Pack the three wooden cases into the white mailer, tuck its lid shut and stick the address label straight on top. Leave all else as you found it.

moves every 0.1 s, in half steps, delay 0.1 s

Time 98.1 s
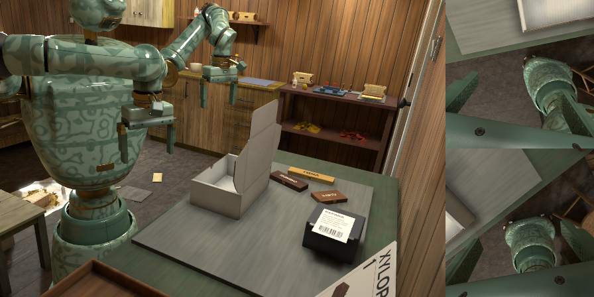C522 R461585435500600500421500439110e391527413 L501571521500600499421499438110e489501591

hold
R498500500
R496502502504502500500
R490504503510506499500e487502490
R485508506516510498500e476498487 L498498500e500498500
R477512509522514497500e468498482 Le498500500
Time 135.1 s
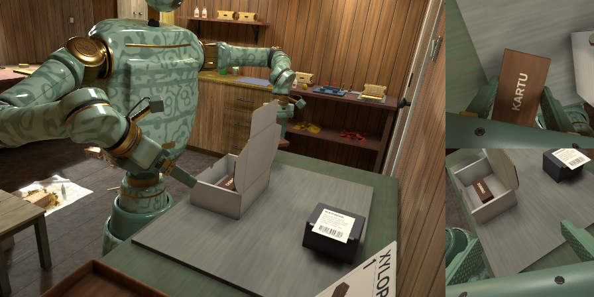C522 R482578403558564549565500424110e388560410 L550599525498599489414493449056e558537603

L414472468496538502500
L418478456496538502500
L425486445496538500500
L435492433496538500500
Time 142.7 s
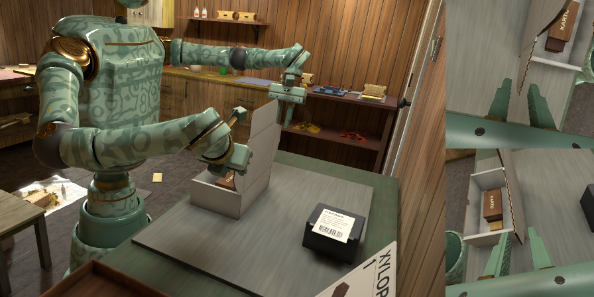C522 R515587429533564569590501456022e426566399 L552583500487596476411499545021e520538574

R509518521500500500497 L495528495500500500497
hold
hold
R498498500500500500497 L498498500500500500497
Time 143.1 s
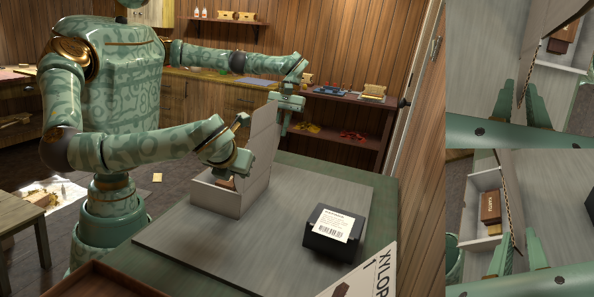C522 R516590432533564569590501456019e427568400 L551586499487596476411499545018e520540574

R498498500
R498498500500500500497 L500498500500500500497
hold
R500498500500500500497 L498498500500500500497
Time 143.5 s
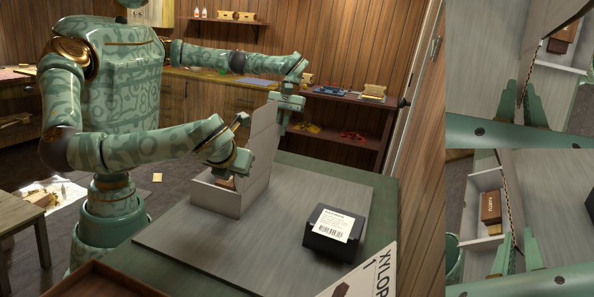C522 R516590432533564569590501456013e427568400 L551586499487596476411499545012e520540573

hold
R500500500500500500497 L500500502500500500497
R498500500
R496498500500502500497 L498498502500496500500
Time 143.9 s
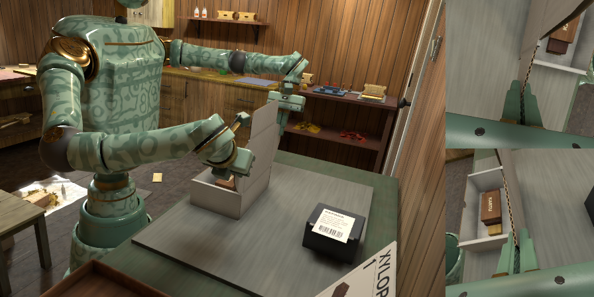C522 R516590432533564569590501456003e427568400 L551586499487596476411499545002e520540573

R493498505500516500500 L492498503500484500500
R489498507500530498500 L487498506500470500500
R485498510500538498500 L483498506500462500500
R487498510500540500500 L481500506500460500500
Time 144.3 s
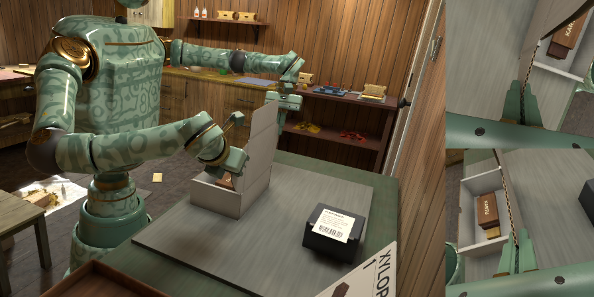C522 R515590433546564562580501440002e418569398 L549586500492596474404499529002e520540578

R487500512500538500507 L482500504500462500500
R489500511500538500500 L482500502500462502500
R489500511500540502500 L482498502500462502500
R489500511500540502500 L480498500500462502500
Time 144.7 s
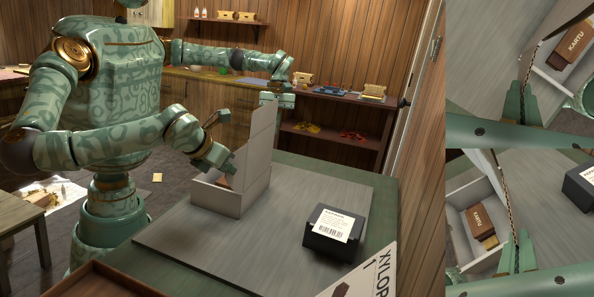C522 R512590435561564547560501420002e409568395 L546586501499596473400499501002e520538583

R490500513498538502500 L482500500500460502500
R492500515498538502500 L482500498500460502500
R494502515498538502500 L483498496502462500500
R496502515498538502500 L483498496502462500500
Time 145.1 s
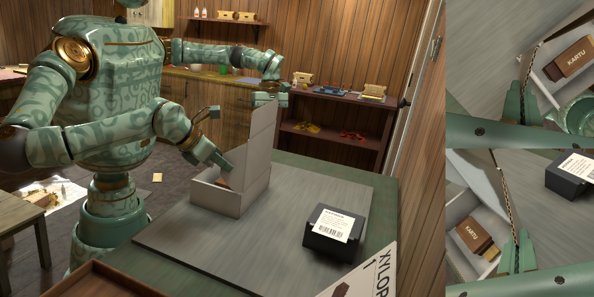C522 R511590438572564528535501406002e406568395 L542586500506596474404499473002e520536585

R496502515498538502500 L483500494500462502500
R496502517498538502500 L483500494500462502500
R498502516498538502500 L485500492500462502500
R500502514498538502500 L485500492500462500500
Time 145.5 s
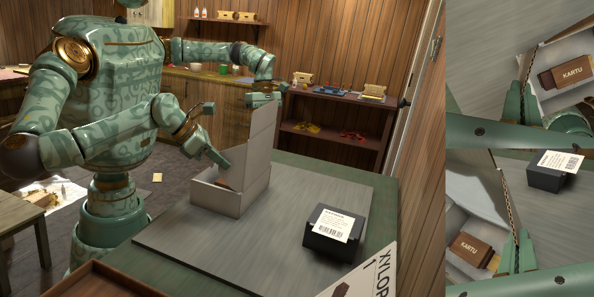C522 R510589441577564506507501400002e410574398 L539586499513597477415499447002e520532583

R502502514498536502500 L485500490500462500500
R502502514498536502500 L487500490500462502500
R504502516498538502500 L486500488500462502500
R504502516498538502500 L488500487500462502500
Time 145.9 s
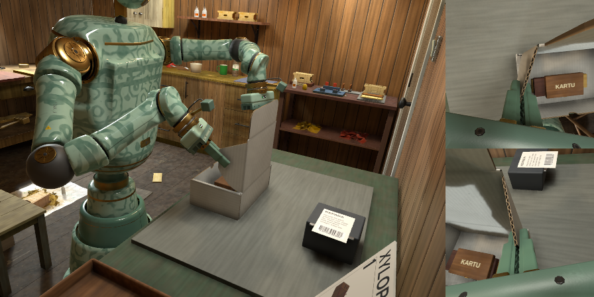C522 R510590444575564484478501402002e421582406 L536586497518597482433499426002e520528579

R506502515498538502500 L488500487500462502500
R508502515498536500500 L490500487500462500500
R506504513498534496500 L489502489498466498500
R500506514495528493500 L487504494495472493500
